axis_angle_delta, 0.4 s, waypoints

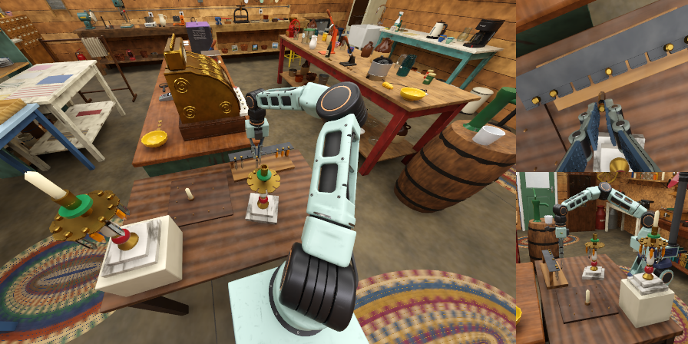R 622 -53 945, 1 0 -100, -9 -100 0, 11. Base. Camera -3 114 1523, 65 -18 -74, -27 -96 0

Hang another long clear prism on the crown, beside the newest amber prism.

position: -11.2 -2.1 7.4; rotation: 0.01 0.03 -1.00 16.7; gripper: 0.7
